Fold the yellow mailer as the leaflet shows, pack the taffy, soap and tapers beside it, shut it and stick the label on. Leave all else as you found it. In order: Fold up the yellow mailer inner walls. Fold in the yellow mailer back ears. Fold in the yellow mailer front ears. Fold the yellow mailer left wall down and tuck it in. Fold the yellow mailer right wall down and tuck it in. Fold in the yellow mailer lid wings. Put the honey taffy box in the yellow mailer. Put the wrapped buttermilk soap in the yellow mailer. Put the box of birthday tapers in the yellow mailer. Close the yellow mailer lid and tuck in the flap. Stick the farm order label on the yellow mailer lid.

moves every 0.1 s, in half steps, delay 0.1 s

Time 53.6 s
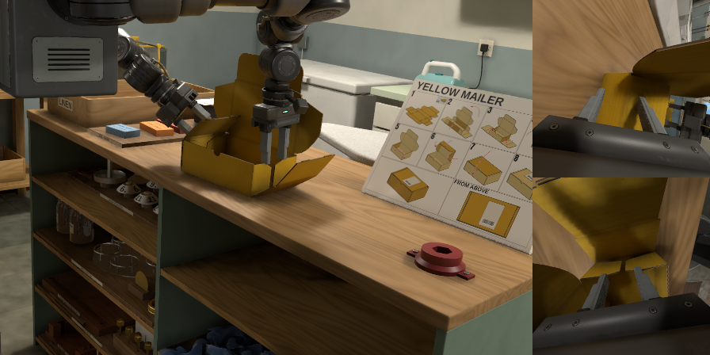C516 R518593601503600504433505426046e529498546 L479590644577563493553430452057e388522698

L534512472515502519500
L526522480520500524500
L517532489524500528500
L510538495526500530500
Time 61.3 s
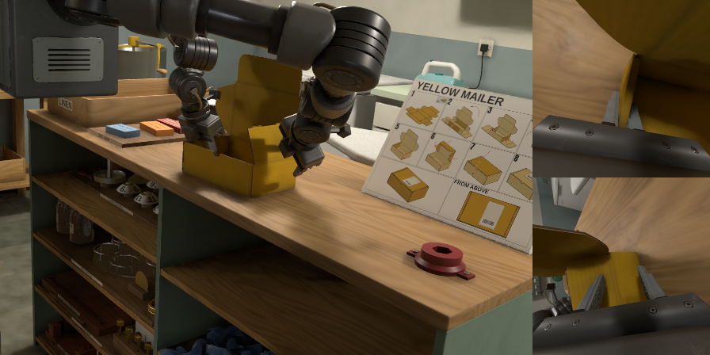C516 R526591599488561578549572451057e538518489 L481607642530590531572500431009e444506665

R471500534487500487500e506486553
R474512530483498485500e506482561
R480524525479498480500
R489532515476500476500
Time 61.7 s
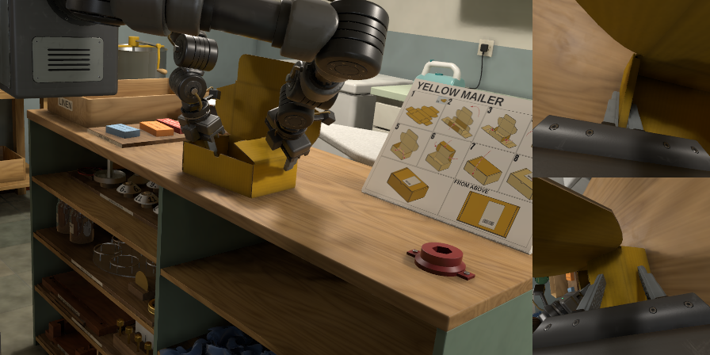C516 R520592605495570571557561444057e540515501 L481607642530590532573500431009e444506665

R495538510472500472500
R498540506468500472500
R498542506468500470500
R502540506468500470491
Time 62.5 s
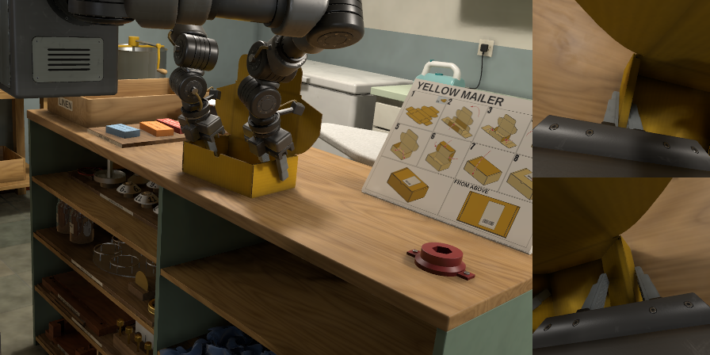C516 R520602605526587541570512430042e535508532 L481607642529590531573500431009e444506665

R513512493485500487500
R508508495494500498490
R512506495500500500490
R518504497500500498490
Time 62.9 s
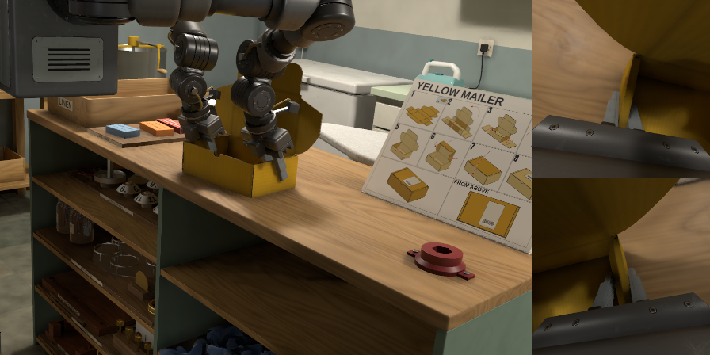C516 R521603604533588535571501429024e531505541 L481607642529590531573500431009e444506665

R518504497498500498490
R516506499498502498490
R512506499496502498490
R510508501496502496491
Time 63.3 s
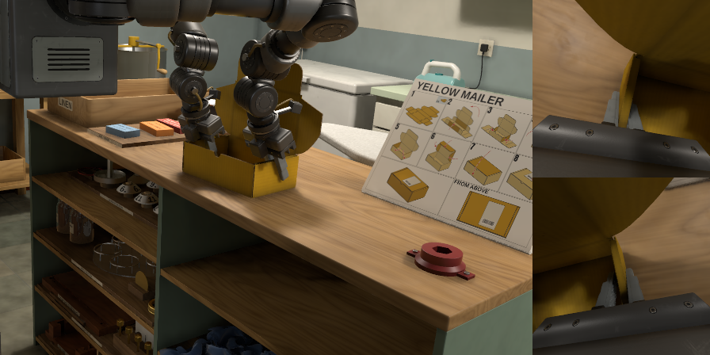C516 R522602604532587536572503430017e533505538 L481607642529590532573500432009e444506665

R510508501496502496492
R508508501496502498493
R508508501498502500493
R506508502498502500495
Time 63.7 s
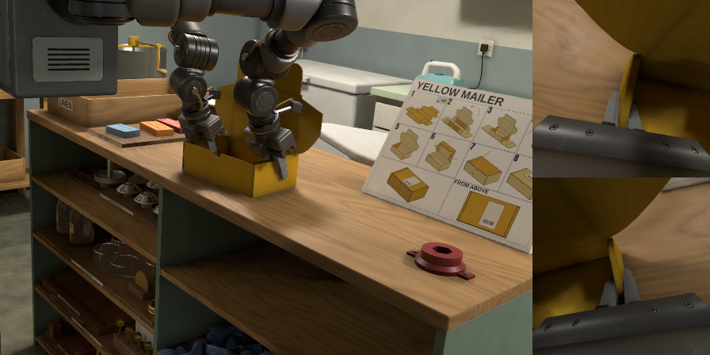C516 R523602603534587536572501430009e533505539 L481607642529590532573500432009e444506665

R506508504498502500495
hold
R504512504500502502507
R504518504
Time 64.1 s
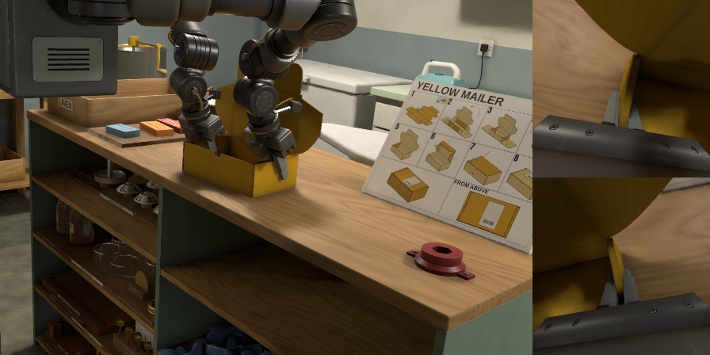C516 R523602603534587535572500430009e532505539 L481607642529590532573500432009e444506665

R504526504
R504534504500502502507
R504540502500502502507
R504540502
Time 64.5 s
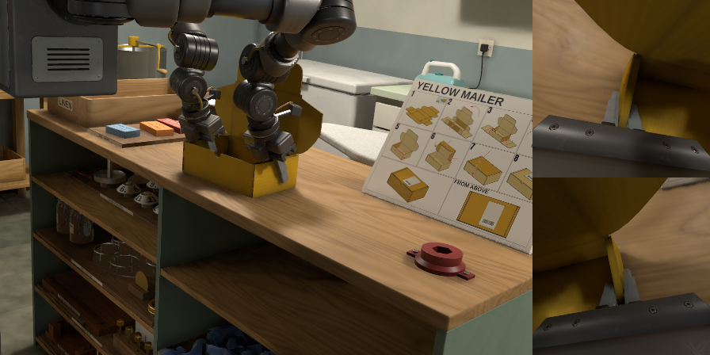C516 R523605603534587535571500430010e532507539 L481607642529590532573500432009e444506665

R502538502500502500500
R504542502
R504542504
hold
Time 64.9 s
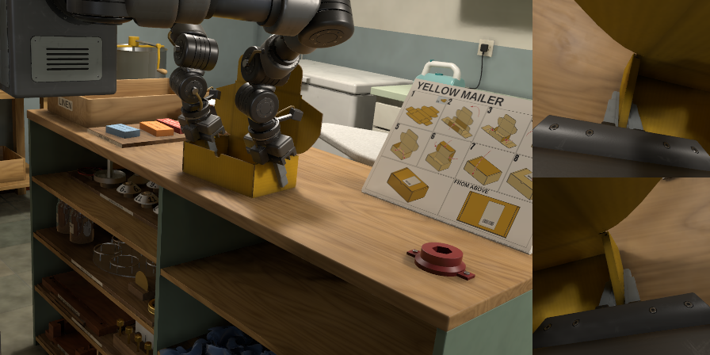C516 R523607603532589532571500430010e532508540 L481607642529590532573500432009e444506665

R506538506
hold
hold
R508536507509502493490 L508520507509498491527
hold
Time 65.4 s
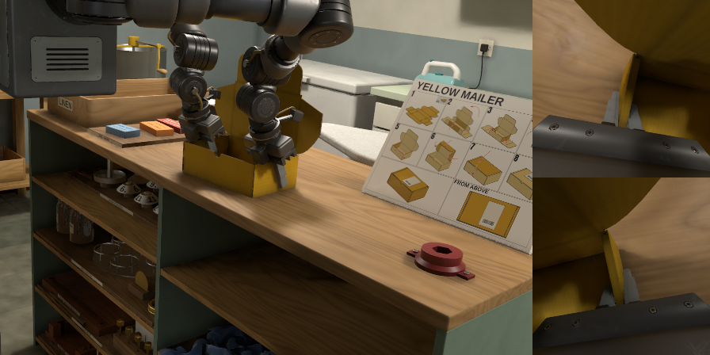C516 R523607603531590531571500430010e532508540 L481607642529590532573500432009e444506665

hold
hold
hold
hold
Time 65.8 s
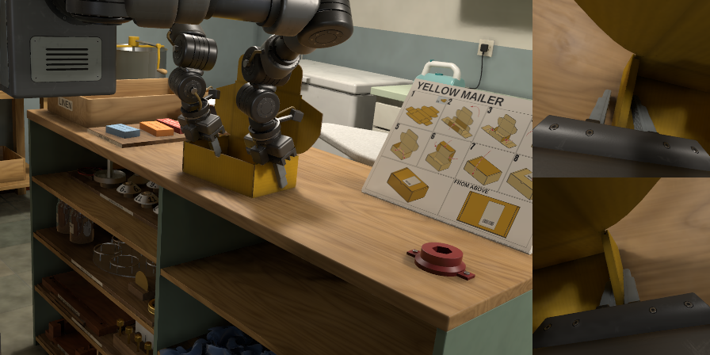C516 R523607603531590531571500430009e532509540 L481607642531590532573499432036e444506665

R508534507 L506520506
R508528507 L507506509508500495500
R508520507 L511486511508502495500
L504450504
L492416493
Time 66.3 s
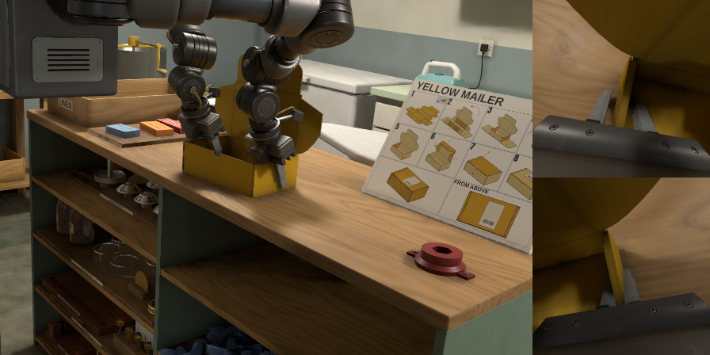C516 R523607603531590531571500430009e532508540 L482605643532589533572499431036e444506665

L479398488e508400478
L474402500500500500500e493386487
L468426526488502501500e442418550
L462450551472502500494e383466614
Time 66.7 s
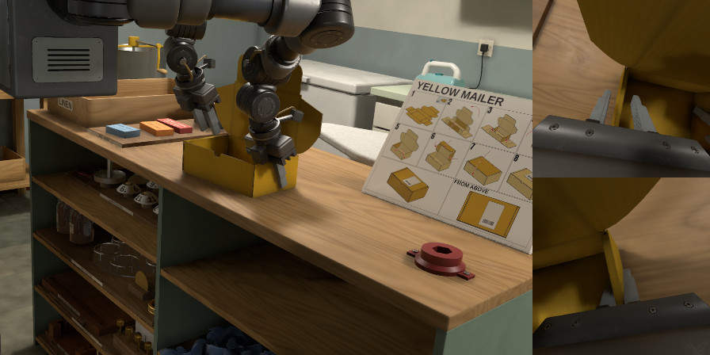C516 R523607603531590531571500430009e532508540 L478586641534588534572499431036e444489663

L457472571462504497500
L458478577460506495482
R505520508511500491500 L462480575460506495500
L475480572462506495490
